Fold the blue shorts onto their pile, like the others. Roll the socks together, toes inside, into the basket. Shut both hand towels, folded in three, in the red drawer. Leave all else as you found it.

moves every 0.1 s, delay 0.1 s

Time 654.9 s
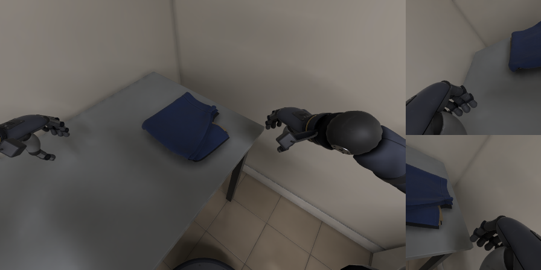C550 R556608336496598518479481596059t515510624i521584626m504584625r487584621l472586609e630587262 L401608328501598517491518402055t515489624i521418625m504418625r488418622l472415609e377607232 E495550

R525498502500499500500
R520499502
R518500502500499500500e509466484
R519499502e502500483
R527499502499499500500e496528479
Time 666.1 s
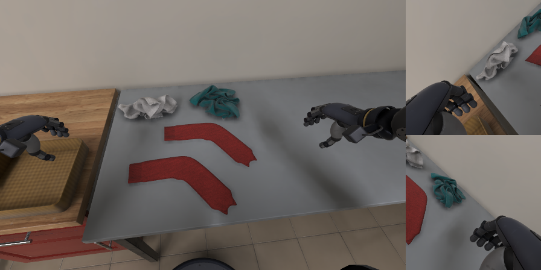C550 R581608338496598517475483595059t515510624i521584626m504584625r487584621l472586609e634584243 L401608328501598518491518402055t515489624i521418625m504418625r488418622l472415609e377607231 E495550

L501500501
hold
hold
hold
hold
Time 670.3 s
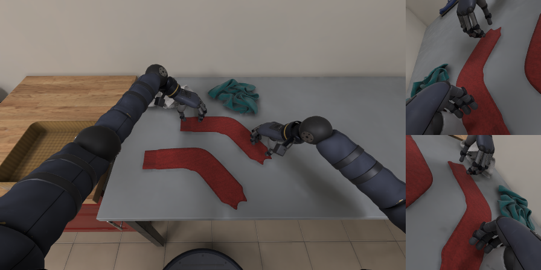C552 R553649347499600502442498581046t515517624i521578625m504578626r487578622l472580609e615608263 L489649382503600500400503500047t515484624i521422626m504422625r488422622l473420610e441594311 E500552

R500504500
hold
hold
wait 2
R500501500 L500501500
R500502500 L500503501
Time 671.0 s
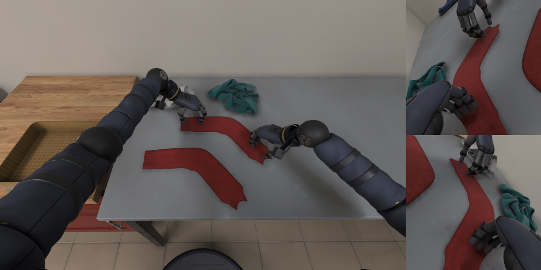C552 R553650347499600502442497581046t515517624i521578625m504578626r487578622l472580609e615609263 L489650382503600500400503500047t515484624i521422626m504422625r488422622l473420610e442594311 E500552

R500504500 L500504501
R500506500 L500505500
R500506500 L500506499
R500506500 L499506499
R500505500 L499505500
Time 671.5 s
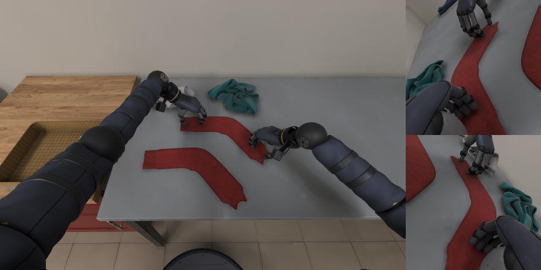C552 R553653347499600502442497581046t515517624i521578625m504578626r487578622l472580609e614610262 L489653382503600500400503500047t515484624i521422626m504422625r488422622l473420610e443594311 E500552

R500503499 L500503500
R500502499
Rt500499500 L500502500
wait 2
R499502501t500503500i500498500m500499500r500494500l500494500 L501502500t500496500i500503500m500501500r500506500l500506500
R498502502500500501500t501513498i500493499m500496499 L502502500t501485498i500508499m500504499
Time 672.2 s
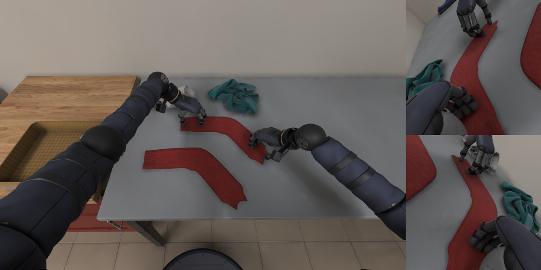C552 R553654347499600502442497581045t515517624i521577625m504577625r487577622l472579609e614610262 L489654382502600500400502500046t515484624i521423626m504422625r488423622l473422610e444594312 E500552

R498501502t502526494i500487498m500493498r500495500l500495500 L503502500500500499500t502473494i500515497m500508498r500505500
R499501502t504535488i500481495m500489497r500496500l500497500 L503502500t503465488i499519495m500511497r500504500l500504500
R499501503501500500500t503527490i500483496m500489498r500495500l500495500 L503501500500500499500t502474490i499516496m500511498r500506500l500505500
R498500502t502515494i500488497m500490498r500493500l500493500 L502500500t501487495i500510498m500509499r500507500l500507500
R498499502t500506499m500494500r500493500l500493500 L502499500500500499500t501494499r500507500l500507500
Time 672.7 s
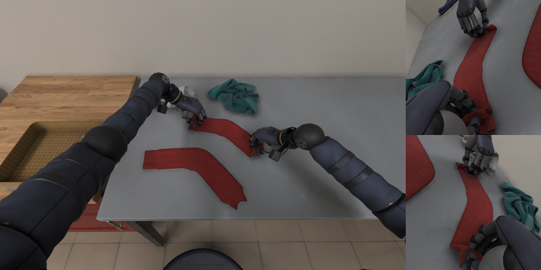C552 R552654348498600503442496581000t517548616i521562623m504563622r487568622l472570609e613611263 L490654382504600500400504500001t517453617i521438623m504436623r488433622l473431610e445594312 E500552

R498499502501500501500t500504499i499491498m500496500r500494500l500494500 L503500500t501496499i500509498m500504500r500506500l500506500
R499500502t500502501i499492499m500498501r500495500l501495500 Lt500497500i499508498r500505500l500505500
R499500502t500503500i499491498m500497500r500496500l501496500 L502500500t500496499i499509498m500503500r500504500l500504500
R499500502r500496500l500496500 L502500500500500499500t500495499i500509498m500503500r500503500
R498501502501500500500t501507497i500489496m501496499r500497500l500497500 L503501500t501491496i500512496m500505499r500503500l500502500
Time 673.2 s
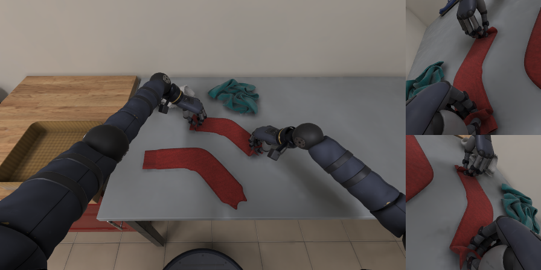C552 R551654349497600504442495581000t517547619i520561624m504559623r487559622l473561609e613611263 L492654382505600500400505500000t517454619i521439625m504439624r488440622l472439610e446593312 E500552

R498500502t501509497i500488496m501496499 Lt501486494i499515495m501506499l500502500
R499500502t501513495i500486496m500495499r500498500l500499500 L503501499t501483492i499516494m501506498r500502500l500502500
R499501502500500501500t502517492i499483494m500494498l500498500 L503501499500500499500t502481491i499518494m500507498l500502500
R498501502t502518490i499481493m500493497r500498500l500498500 L502501500t502480490i500519493m500507497r500502500l500502500
R499501501501500500500t502519489m501492497r500497500l500497500 Li499520492m500508497l500502500
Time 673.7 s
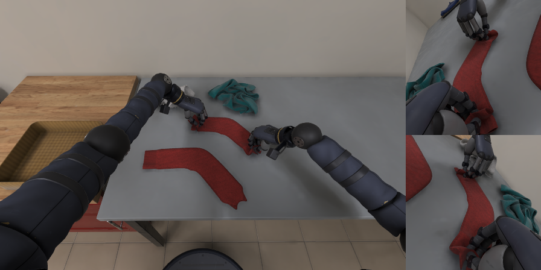C552 R550654350496600505442494581000t517548619i521560625m504557624r487556622l472558609e612612264 L493654382506600500400506500000t517453620i521439625m504442624r488443622l472442610e446593312 E500552

Ri499480492 Lt502479489i499521492m501508497r500503500l500502500
Rt502520489 Ll500502500
Rm500492497l500499500 Lm500508497
Ri498480492r500499500 Lt501478488i497522491m500509496l500502500
Rl500499500 Lr500501500
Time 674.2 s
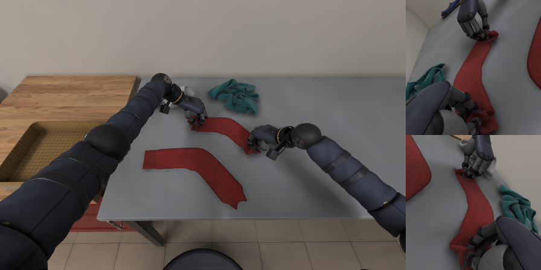C552 R550654351496600506442493581000t518548619i522560625m505556624r487554622l472556609e612612264 L493654382507600500400507500000t518453620i523440626m504443624r488446622l472444610e446593312 E500552

Rt502521489i498479492
Rm500492497l500499500
Rr500499500 Li501522491
Rt501522488i496478491m500492496r500498500l500498500
R500500500m501492496 L500500500
R499495499 L500495500
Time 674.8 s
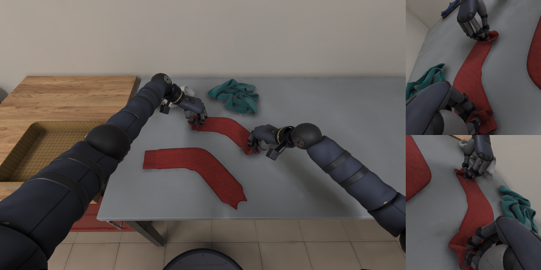C552 R550654351496600506442493581000t518549620i524560626m504555624r487552622l472554609e612612264 L493654382506600500400506500000t516453620i519440626m504443624r488447622l472445610e446593312 E500552

R499489499 L499489499
R498482498 L497483497
R496478495 L495479495500500499500
R495478492 L494478491
R493479490 L492479489
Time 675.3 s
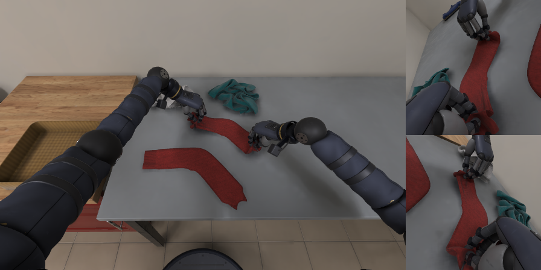C552 R549646349496600506442493581000t518549620i524560626m504555624r487551622l472553609e613610264 L492646381507600500400507500000t516453620i519440626m504443624r488447622l472445610e441596310 E500552

R490480487500499500500 L489479485
R488481483 L487480482500499500500
R486483480 L485483479
R484486479499499500500 L484486477
R484490479 L484491477e474509486
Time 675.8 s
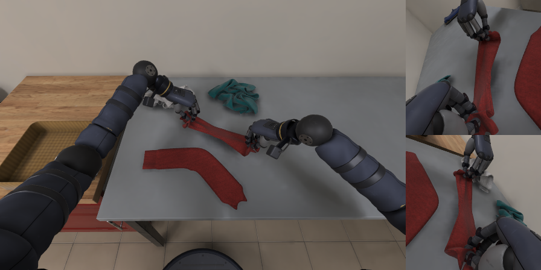C552 R542635339496600506441493580000t518549620i524560626m504555624r487551622l472553609e615608264 L484635370507600501400507499000t516453620i519440626m504443624r488447622l472445610e425604303 E500552

R485494480500499501500 L484495478499499500500
R485498480 L484498478
R485500479500499500500 L485500478499499500500
R485501479 L485501478500499500500
R485501479499499500500 L484501478500499500500
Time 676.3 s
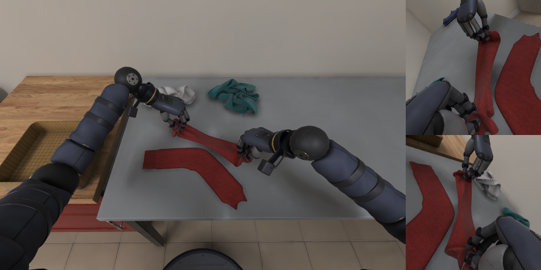C552 R533633327496600506440492580000t518549620i524560626m504555624r487551622l472553609e613611262 L475634357507600501400507498000t516453620i519440626m504443624r488447622l472445610e413609294 E500552

R485502479499498500500 L483502477
R484503479 L483503477500499500500
R485504480500499500500 L485503479
R487503482 L486503481499499500500
R490503485 L489504484
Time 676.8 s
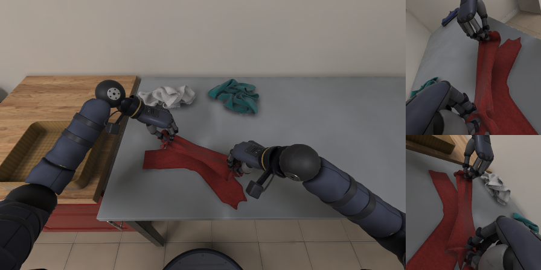C552 R525635316495600506438493578000t518549620i524560626m504555624r487551622l472553609e610616260 L467635345507600501400507496000t516453620i519440626m504443624r488447622l472445610e402613283 E500552

R492503489 L492504488
R496502494500499500500 L496502494
hold
L500500500
hold
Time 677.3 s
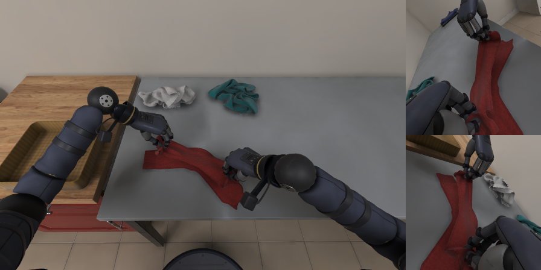C552 R523636313495600505437493578000t518549620i524560626m504555624r487551622l472553609e608617259 L464636342507600500400507496000t516453620i519440626m504443624r488447622l472445610e400613280 E500552

hold
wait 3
R501500505 L501500505
R503500510 L503500510
R504501514 L505501513
R505503514 L505502513
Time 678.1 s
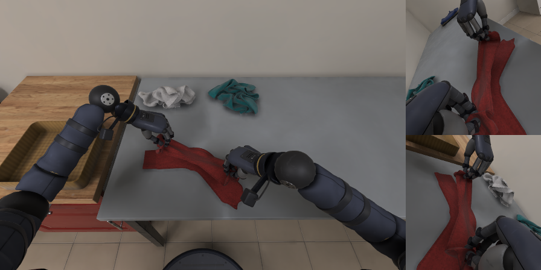C552 R524636316495600506437493578000t518549620i524560626m504555624r487551622l472553609e609616260 L465636345507600500400507496000t516453620i519440626m504443624r488447622l472445610e402613283 E500552

R503506508 L503505508
R501509502 L500509502
R499513497 L498513497
R497516494 L497515494
R496514492 L496515492
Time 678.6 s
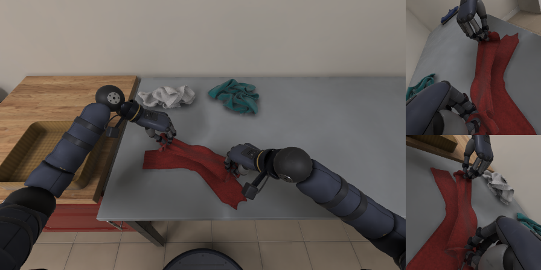C552 R525641319495600505437493578000t518549620i524560626m504555624r487551622l472553609e609617258 L466641347507600500400507496000t516453620i519440626m504443624r488447622l472445610e403614282 E500552

R495512490 L496513490
R495511488 L495511488
R495512487 L494511488
R495512489 L495512490
R496513492 L496513492
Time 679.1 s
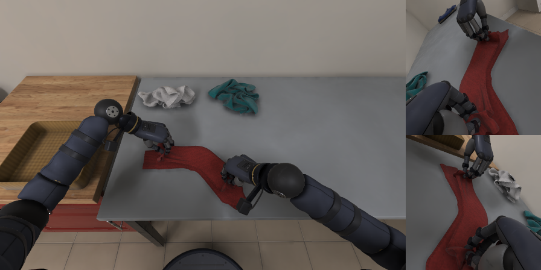C552 R522648313496600506437493578000t518549620i524560626m504555624r487551622l472553609e607620252 L463648341507600500400507496000t516453620i519440626m504443624r488447622l472445610e400617275 E500552

R497512495 L498512494
R498508497 L499508497
R500504498 L499504498
hold
hold
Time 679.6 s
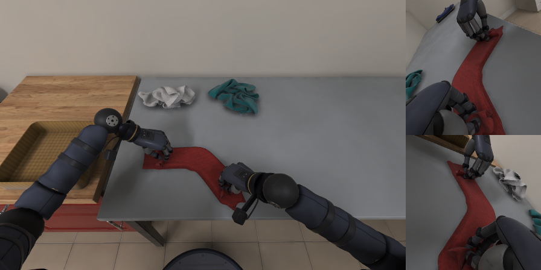C552 R521652311495600506437493578000t518549620i524560626m504555624r487551622l472553609e607621250 L462652339507600500400507496000t516453620i519440626m504443624r488447622l472445610e399618272 E500552

hold
R499501498 L499501498
R498502496 L498502496
R499502496t500514493i496483493m500495498r500502500l500502500 L498502497t502486494i501517494m501506498r500499500l500498500
R501501497t498498501i497493497m500501500r500506500l500506500 L497501499t500502501i502506498m500499500r500494500l500494500
R502500497t497484504i497502499m500508501r501508499l500508500 L497501500t499515504i502499499m500495500r500493499l500491500
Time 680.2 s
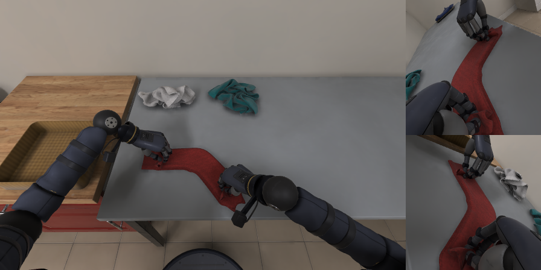C552 R520653309495600506437493578000t518549620i523560626m504555624r487552622l472554609e607621249 L462653338507600500400507496000t517453620i520440626m504443625r488446622l472444610e398618271 E500552

R502500498t497483504i498500499m500506501r500508500 L497500500t498516504m500495500r500492500l500494500
R502500498t498479503i499507499m500510500r500509500l500509500 L497500499t498519504i500493500m500492501r500492500l501493500
R502500497499500499500t499491501i500503500m500504500r500505501l500505500 L496500499t499514502i500495501m500496501l500495500
R502500497t500493500i500507500m500506500r500507500l500508500 L497500500500500501500t500514500i500494500m500494500r500494500l500493500
R502500498r500505500 L497501500i500498500m500497500r500497500l500496500
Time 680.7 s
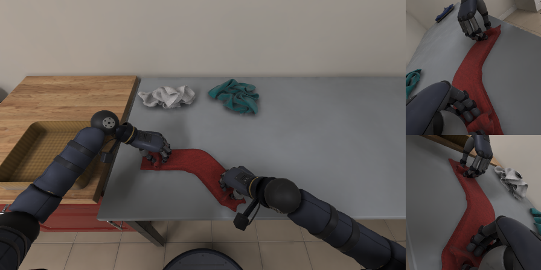C552 R522653308496600505437494578022t515528624i521564625m504565625r488564622l472566609e608620248 L460653338507600500400507496024t515474625i521435626m504435625r488435622l472433610e397617271 E500552

R502500498t500495500i500506500m500506500r500507500l500507500 L497501500t500510499i500495500m500495500r500494500l500494500
R502500498m500504500r500504500 L497500500t500508499i500495500m500495500r500495500l500495500
R502500498t500494500i500505500m500505500r500505500l500505500 L497500500t500508500i500494500m500494500r500494500l500495500
R502500498t500496500r500504500 L497500500t500507500i500494500m500494500r500494500l500494500
R502500497t500494500i500505500m500505500r500505500l500505500 L497500500i500495500
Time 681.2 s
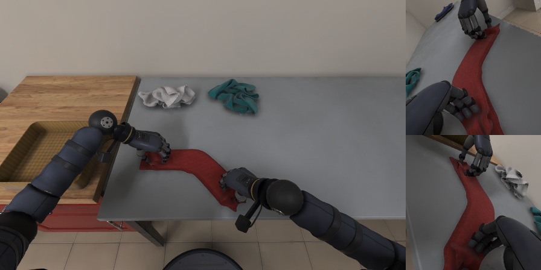C552 R523653306496600505437494578036t515521624i521572625m504572625r487573621l472575609e609620247 L458653338506600500400506496045t515487624i521427625m504427625r488426622l472425610e397617270 E500552

R502500497r500504500 L497500500t501505500i500494500m500495500r500495500l500494499
R501500498t500495500i500505500m500505500r500505500l501505500 L497500499500500501500m500496500
R501500498 L497501499t501502500l500498500
L498501500t500499500
R501499499l500501500 L499499500i500501500r500502500l500503500
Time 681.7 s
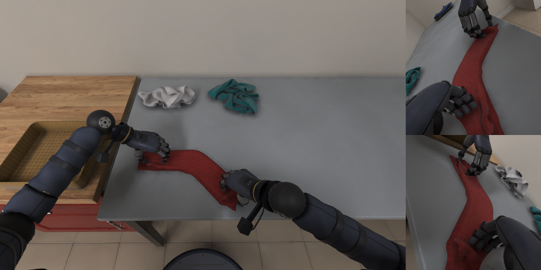C552 R524653305496600505437494578049t515515624i521579625m504579625r487579622l473581609e610619246 L457653338505600500400505496055t515491624i521421625m504421625r488421622l472418609e396616270 E500552

R500496500 L499496500t500493500i500503500m500502500r500506500l500506500
R500492500 L500492500t500488500i500505500m500503500
R500487500 L500487500t500487499i500506499m500504499l500504500
R500483500 L500483500t500501500i500497500m500498500r500495500l500495500
R500481500 L500480500
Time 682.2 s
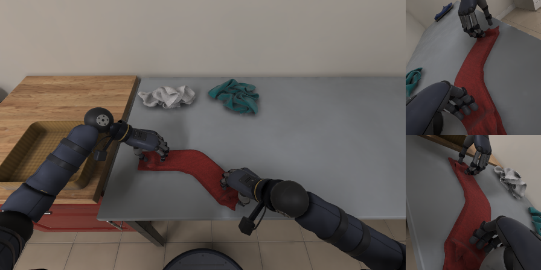C552 R524649305496600505437494578049t515515624i521579625m504579625r487580621l473582609e610618248 L456649338505600500400505496038t515479623i521426625m504424625r488426622l472424609e395615271 E500552

R500481500499500500500 L500480500
R500485500 L500485500
R500489500 L500490500
L500495500
hold
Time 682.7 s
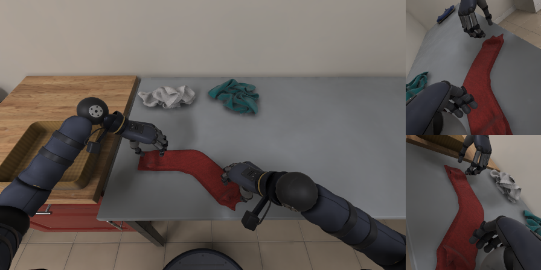C552 R524641305496600504437495578049t515515624i521579625m504579625r487580621l473582609e610618251 L456641338505600500400505496049t515485624i521421625m504421625r488421622l472418609e394613273 E500552

R500500500
hold
Rt500499500i500501500m500501500r500501500l500501500
R499503500 L499499498500501497500
R498507499500499500500t500497500i500502500m500502500r500502500l500502500 L498498495500502494500
R497511498500497500500m500502500r500502500 L497498491500504490500
R497514498500497500500i500502500m500502500r500502500l500502500 L496497488500505487500
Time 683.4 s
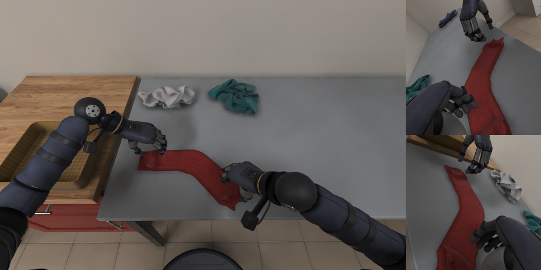C552 R523643305496600504436495577053t515513624i521581625m504581625r487581621l473583609e610618250 L456640336511599500401511498049t515485624i521421625m504421625r488421622l472418609e393614270 E500552

R498514499500498500500 L495497486500505486500
R500512499500498500500 L495498485500505486500
R500510500 L495499484500504485500
R500509500 L495500484499503486500
R500507500 L496500487499503489500
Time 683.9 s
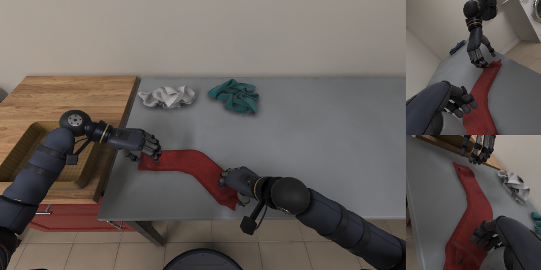C552 R522649305496600504434495575055t515512624i521582625m504582625r487582621l472585609e610618248 L454639328538592498408538506049t515485624i521421625m504421625r488421622l472418609e391617260 E500552

R500504500 L497500491499502492500
L499500495499501496500
hold
hold
R500502500
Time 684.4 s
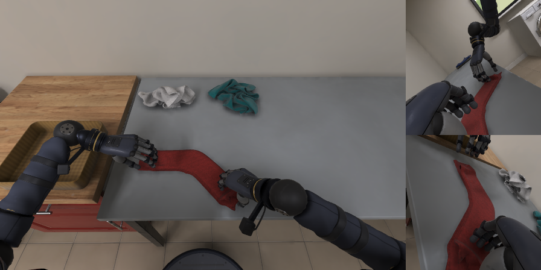C552 R522651304496600504434495575055t515512624i521582625m504582625r487582621l473585609e610619248 L454638324547588496412547508049t515485624i521421625m504421625r488421622l472418609e391618257 E500552

R500504500
R500505500
R500505500
R500505500
R500504500
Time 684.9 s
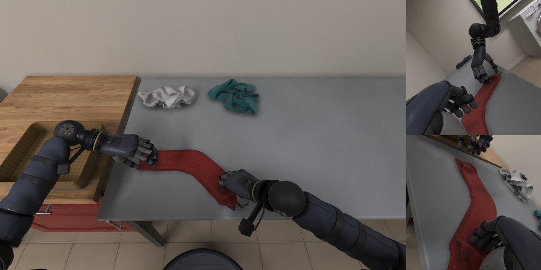C552 R522654305496600504434495575055t515512624i521582625m504582625r487582621l473585609e610619247 L454638324547588496412547508049t515485624i521421625m504421625r488421622l472418609e391618257 E500552

R500503499
hold
Rt501499500
hold
Rt501501500r500497500l500497500
R500502501t501506500i500497500m500499500r500494500l500494500
R499502502501500500500t501513499i500493500m500497500
R498502502t502524496i499488499m500494499l500497500
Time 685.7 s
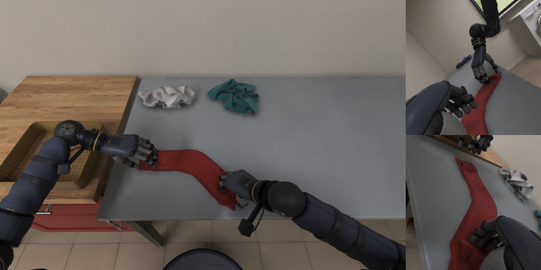C552 R522654305496600504434495575052t515514624i521581625m504581625r487578622l473580610e610619247 L454638324547588496412547508049t515485624i521421625m504421625r488421622l472418609e391618257 E500552

R498502502t502526495i499486499m500492499r500497500l500497500
R498501502500500501500t502524493i500485497m500490498r500495500l500494500
R498501502t501510497i500490498m500492499r500493500l500493500
Rt500502500i500494499m500494500r500492500l500492500
R498501502501500500500t499496503r500493500l500493500
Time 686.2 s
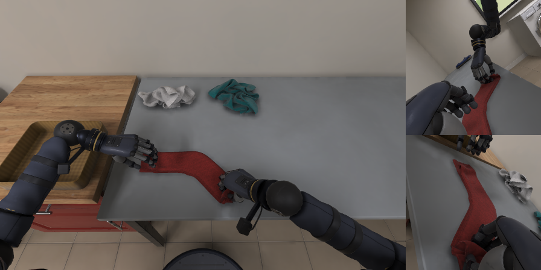C552 R521654306495600505434493575007t517544618i521563623m504569623r487572621l472574609e609620247 L454638324547588496412547508049t515485624i521421625m504421625r488421622l472418609e391618257 E500552

R498501502m500497501r500495500
R498500502t500501501i500498501m500497501r500496500l500496500
R498500502500500501500t500504499i500497500m500497500r500497500l500497500
R498501502t500508498i500495500m500496500r500496500l500496500
R498501502t501510496i500494498m500496499
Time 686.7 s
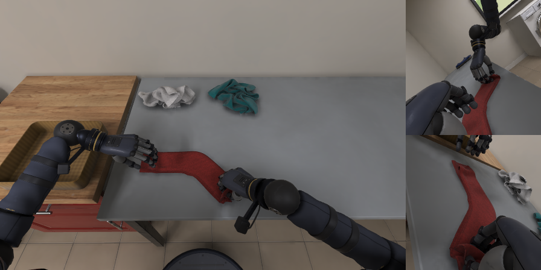C552 R520654307495600506434492574003t517542620i521559623m504563623r487563622l472565610e608620248 L454638324547588496412547508049t515485624i521421625m504421625r488421622l472418609e391618257 E500552

R498501503501500500500t501513494i500492497m500495499r500497500l500497500
R498501503t502517492i500489496m500495499r500497500l500497500
R498501502500500501500t502519491i499488496m500495499
R498501502500500501500t502521489i499486495m500495498r500498500
R499501502t502522489i499484494m501494498r500498500l500498500
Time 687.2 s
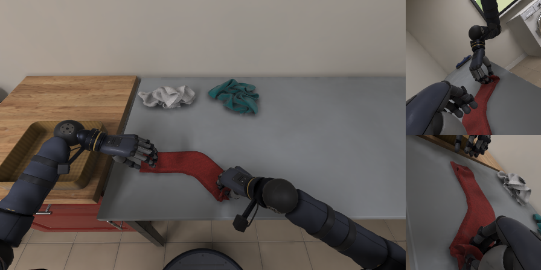C552 R519654308493600507434491574000t517545620i521559624m504558623r487558622l472560610e607621248 L454638324547588496412547508049t515485624i521421625m504421625r488421622l472418609e391618257 E500552

R499501501501500500500
Rt503522488i500483494r500498500l500498500
Rt503523488i499482494m500493498
Ri499482493l500499500
Ri499482493r500498500l500498500
Rt503525487i499481492m500492497
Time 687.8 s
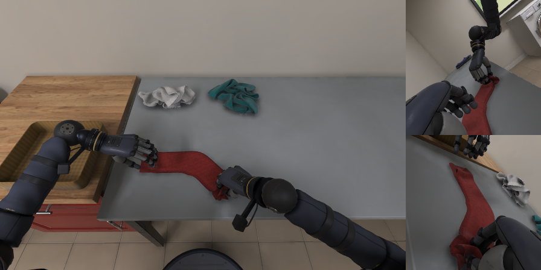C552 R518654309493599508434489574000t517545621i521559625m504557624r487555622l472557610e607621248 L454638324547588496412547508049t515485624i521421625m504421625r488421622l472418609e391618257 E500552

Rr500498500
Ri499480492l501499500
hold
hold
Rt502525486m501492497r500499500l500499500
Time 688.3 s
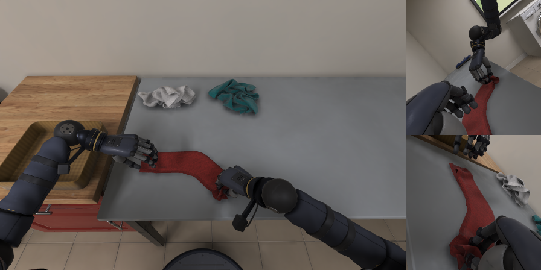C552 R518654309493599508434489574000t517546621i524558625m504557624r487553622l473555610e607621248 L454638324547588496412547508049t515485624i521421625m504421625r488421622l472418609e391618257 E500552

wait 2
R501499500502500502500i496480492
R500496500504500504500
R500493500506500506500m500491496l500499500
R500491500508500508500t504526486i499479491r500499500
R501492500510500509500 L500500500
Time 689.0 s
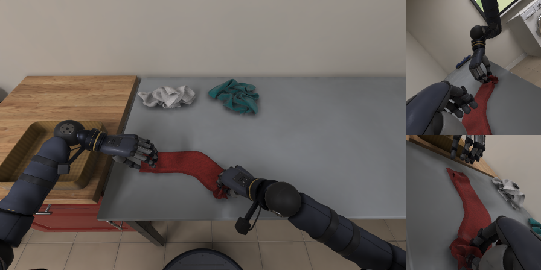C552 R518652309488598513435482573000t516546621i520559626m504556624r487553622l473554610e609620245 L454638324547588496412547508049t515485624i521421625m504421625r488421622l472418609e391618257 E500552

R501494499511500509500
R502497498511500510500
R502501498511500510500
R503504497512500510500
R504504496512500510500
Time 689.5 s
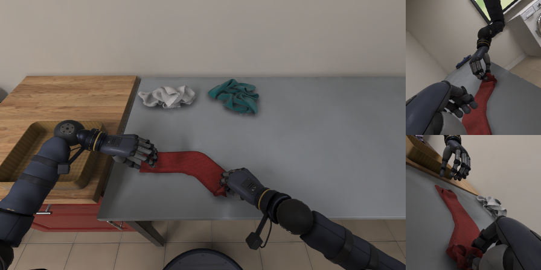C552 R518649309469589535441454566000t514546621i517559626m504557625r487552622l473554610e613617228 L454638324547588496412547508049t515485624i521421625m504421625r488421622l472418609e391618257 E500552

R505505494511501510500
R505505494511501510500
R505505493510500509500
R506504493508500507500
R507503493507500506500
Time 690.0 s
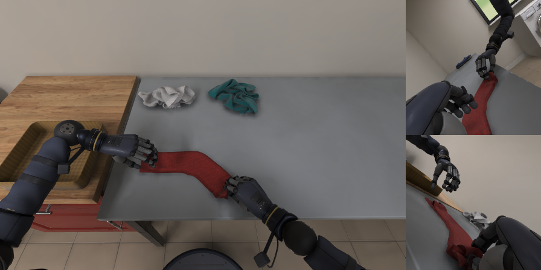C552 R521651307455573551451432555000t514546621i517559626m504557625r487552622l473554610e607617211 L454638324547588496412547508049t515485624i521421625m504421625r488421622l472418609e391618257 E500552

R507502492506500505500
R506502492504500504500
R505502494503500503500
R503501497
hold
